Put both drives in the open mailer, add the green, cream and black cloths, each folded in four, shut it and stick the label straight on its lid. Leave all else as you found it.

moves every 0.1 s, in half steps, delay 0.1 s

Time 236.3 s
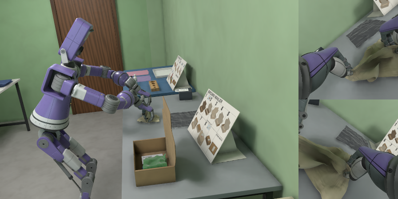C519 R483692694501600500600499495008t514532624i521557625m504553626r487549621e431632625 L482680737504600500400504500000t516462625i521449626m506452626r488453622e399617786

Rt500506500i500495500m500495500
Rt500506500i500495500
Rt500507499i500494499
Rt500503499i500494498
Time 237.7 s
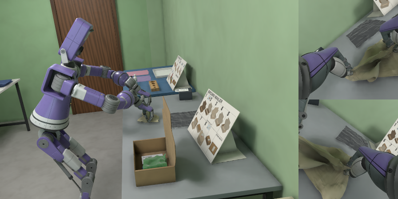C519 R484692694501600500600499495000t516538625i521552626m508549626r487547622e432632625 L482680737504600500400504500000t516462625i521449626m506452626r488453622e399617786

R502476499501498497500 L500488500500498500500
R502464499501496497500 L500484500
R502456499500496496500 L500480500499496498500e502486504
R503452497498494496500 L502476499
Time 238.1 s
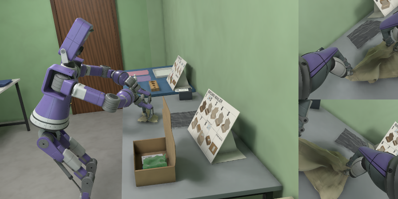C519 R484686694503600500600497497000t516538625i521552626m508549626r487547622e433630623 L482678737504600500400504499000t516462625i521449626m506452626r488453622e399616786

R505450496498494496500 L502472499501496497500
R506446495500494496500 L504468498501496497500
R507446492500494496500e510470482 L506464495500496496500
R509446487500494496500e510468478 L507460490500496496500
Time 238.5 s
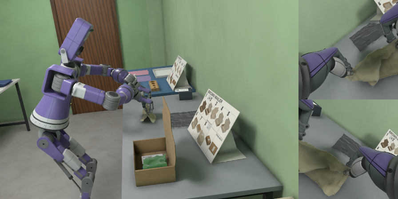C519 R485676693506600500600494501000t516538625i521552626m508549626r487547622e434626621 L482672737506600500400506496000t516462625i521449626m506452626r488453622e400614787

R511444486500494496500 L509456485500496496500
R511448482500494496500 L510458482500496496500
R515450480500494496500 L512460479500498496500
R515458476500494496500 L512466477500498496500
